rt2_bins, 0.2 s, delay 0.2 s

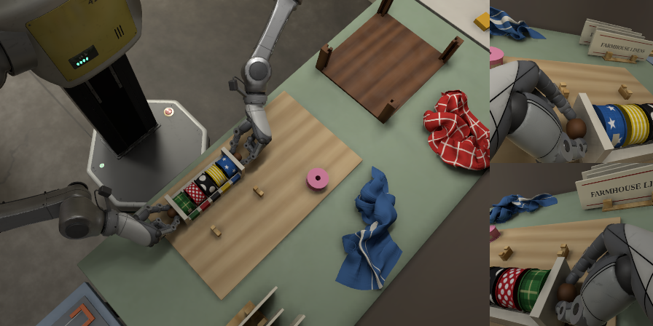R 493 -134 58, -2 77 -64, 100 0 -4, 13, tips 15 30 134, 17 69 134, 7 48 68, -11 46 60. L 494 110 56, -1 -77 -64, -100 1 0, 14, tips 15 -30 134, 16 -73 135, 7 -47 74, -11 -45 66. Base. Camera 798 -164 1093, -25 24 -94, 69 72 0

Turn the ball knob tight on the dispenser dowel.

0 128 128 128 128 128 128 227 128 128 128 128 128 128 128 128 128 128 128 128 129 128 128 128 130 128 219 128 129 129 128 128 128 129 128 129 128 128 129 128 128 128
